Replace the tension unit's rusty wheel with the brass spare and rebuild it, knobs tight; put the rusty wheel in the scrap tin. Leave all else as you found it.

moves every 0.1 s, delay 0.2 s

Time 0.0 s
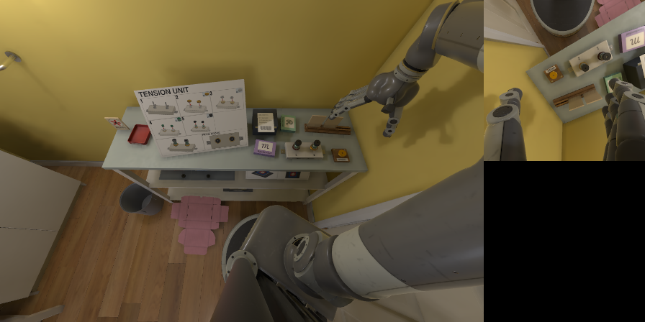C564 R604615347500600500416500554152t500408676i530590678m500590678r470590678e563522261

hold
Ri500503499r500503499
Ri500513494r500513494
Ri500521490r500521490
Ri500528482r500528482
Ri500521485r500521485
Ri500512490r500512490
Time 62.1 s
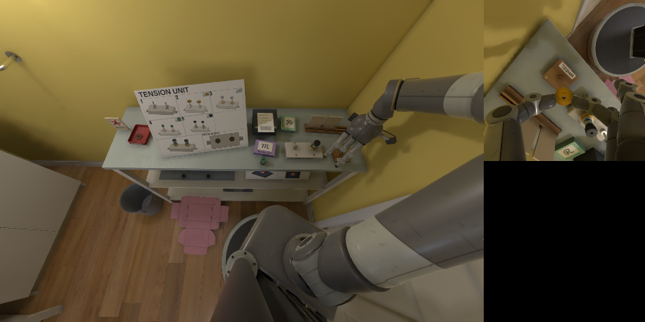C564 R609653347500600501427501432025t500474659i530597676m500522660r470596676e580528269

R454500505500497500500
R455500505500497500500
R454500506500496501500
R454500505500496501500
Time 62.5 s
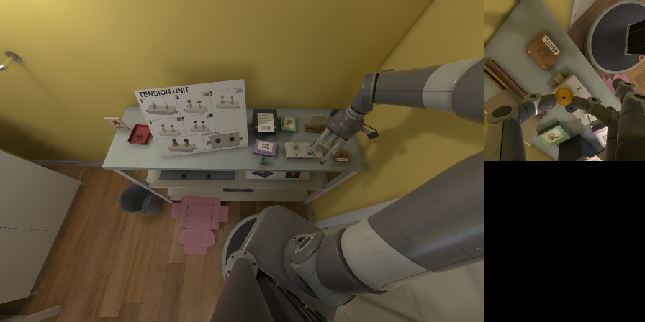C564 R590652349501600500431501428024t500474659i530595676m500522660r470595676e573526269

R456500505500497500500
R462501505
R470504503
R481509502
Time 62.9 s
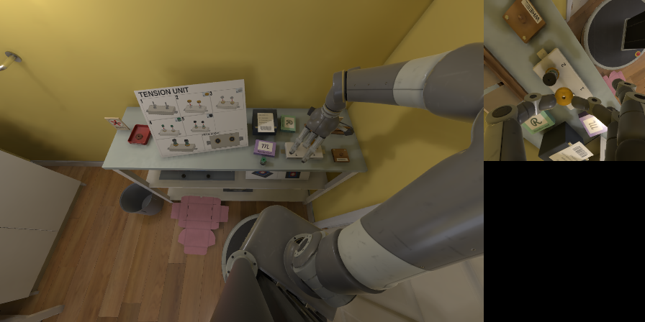C564 R572652351501600500434501425024t500474659i530595676m500522660r470595676e569525271

R491512501
R498508501
R500502500
hold
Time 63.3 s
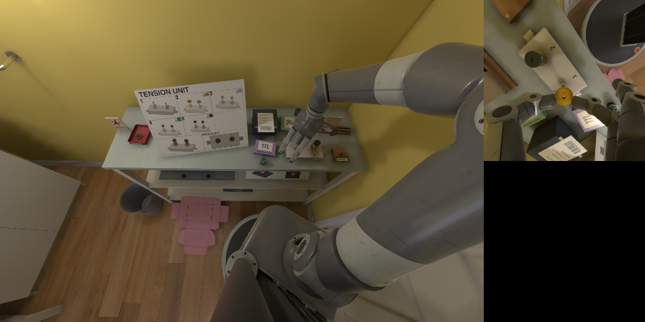C564 R563656352501600500434501425024t500474659i530595676m500522660r470595676e569527274

hold
hold
R500501500
R500502500
R500503500
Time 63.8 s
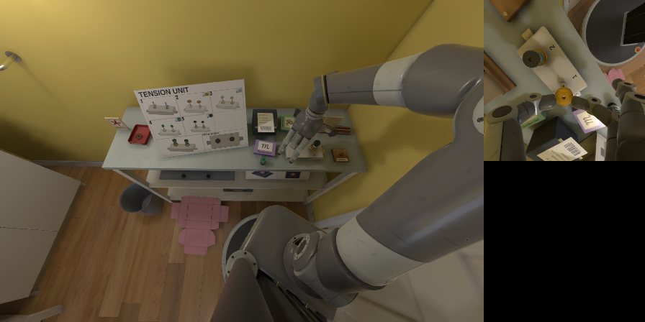C564 R563656352501600500434501425024t500474659i530595676m500522660r470595676e569527274

R500503500
R500503500
R500503500
R500505499
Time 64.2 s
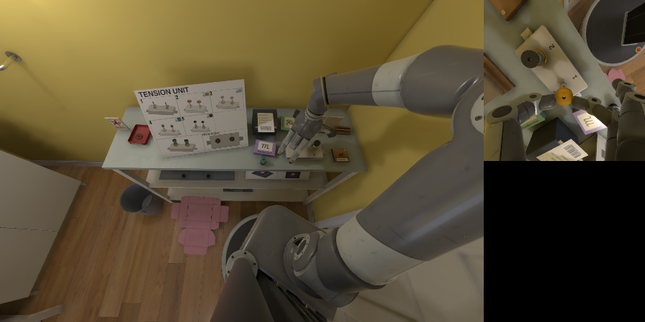C564 R563657353501600500434501425025t500474658i530595676m500522660r470595676e569527275

R500506499
R500506499
R500506499
R500506499
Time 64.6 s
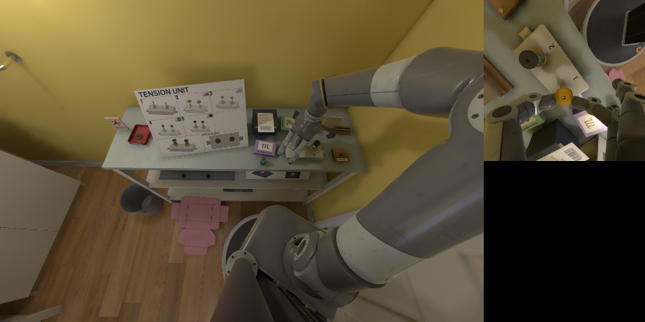C564 R563660353501600500434501425025t500474659i530595676m500522660r470595676e570528276

R500506499
R500506499
R500505499
R500505499
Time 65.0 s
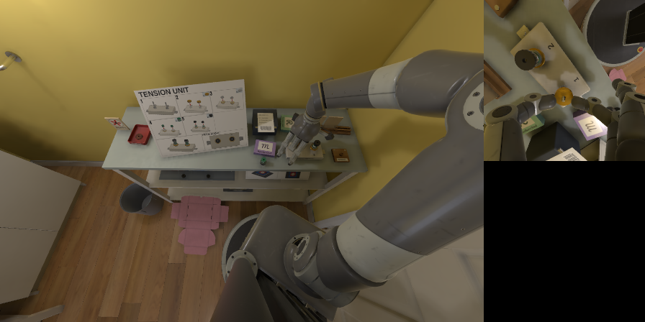C564 R563662352501600500434501425025t500474659i530595676m500522660r470595676e570529278

R500506499
R500506499
R500506499
R500505499
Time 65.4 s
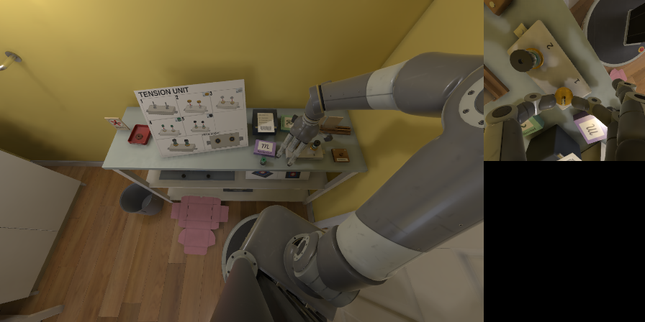C564 R563665352500600500434501425025t500474659i530595676m500522660r470595676e571530279

R500505499
R500504499
hold
hold
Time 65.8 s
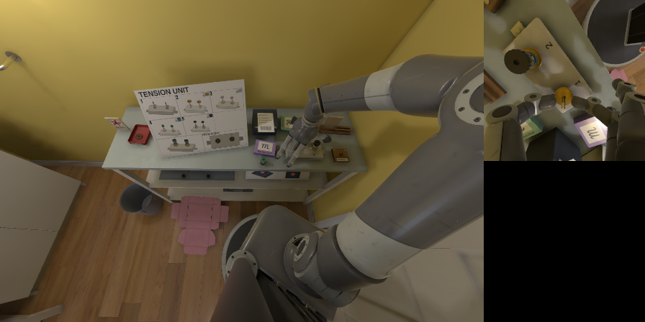C564 R563667353500600500434501425025t500474659i530595676m500522660r470595676e572530281

R500500499
hold
Rt500505497m500493497
Rt500499500m500499500
Rt500498500m500502500
Rt500497500m500503500
Rt500496500m500505500
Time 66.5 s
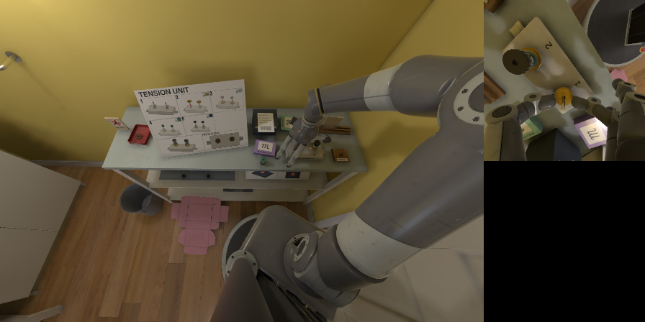C564 R563667352501600500434501425025t500473659i530595676m500522660r470595676e572530281

Rt500497500i500507497m500504500r500507497
Ri500516491r500516491
Rt500500499i500517491r500517491
R500496500i500516490r500516490
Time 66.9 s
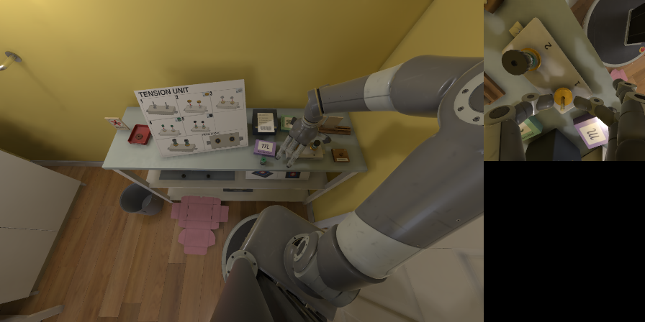C564 R563667352500600500434501425033t500470658i530601674m500526660r470601673e572530281

R500489500i500515489r500514490
R500480500i500511491r500512491
R500472500i500508493r500509493
R495471497499502500500i500505496r500505496
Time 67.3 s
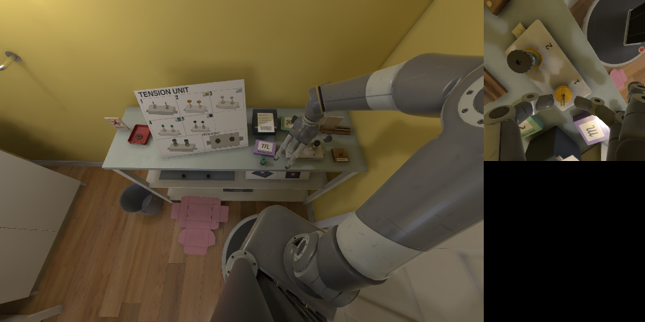C564 R563662352501600501434501425033t500470657i530620661m500527660r470620661e570529278

R486476494499507500500
R477485491500512500500
R470493488500516500500
R467499486500517500500
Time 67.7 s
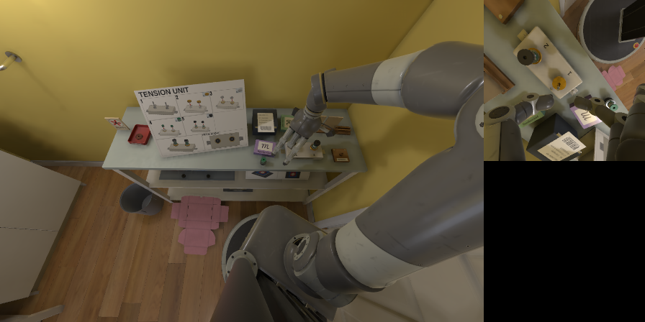C564 R559653351501600500429501430033t500470657i530625657m500527660r470625657e566525272

R466501485500517501500
R466500485499517501500
R466500485499517500500
R466502486500517500500
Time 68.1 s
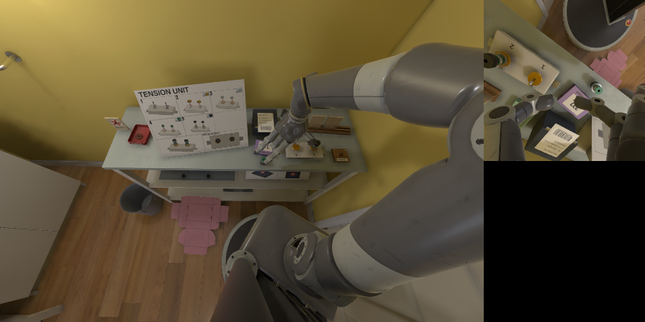C564 R542652344500600500411500454033t500470657i530625657m500527660r470625657e558523267

R467506485500517501500
R471513487500516501500
R479523491500513500500
R487526495500509500500
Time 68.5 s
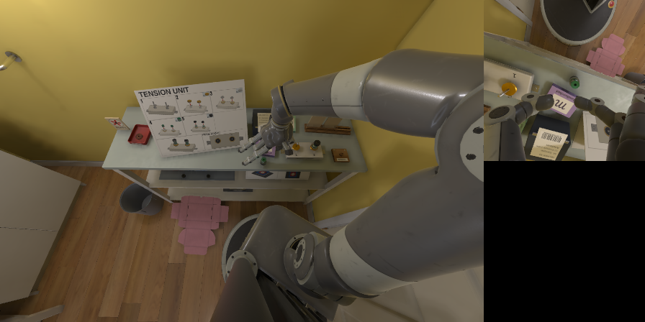C563 R530654338501600500403501475033t500470657i530625657m500527660r470625657e554522266

R495522497
R499513498
R500505500
hold
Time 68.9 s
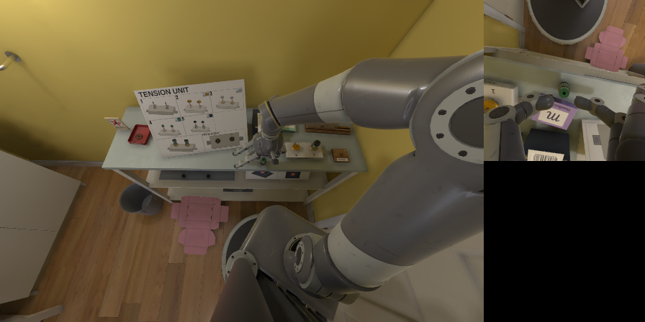C564 R525664336501600500401501486033t500470657i530625657m500527660r470625657e554524273

hold
hold
R500504500t500501501m500499500
R500509500
R500514500499500501500
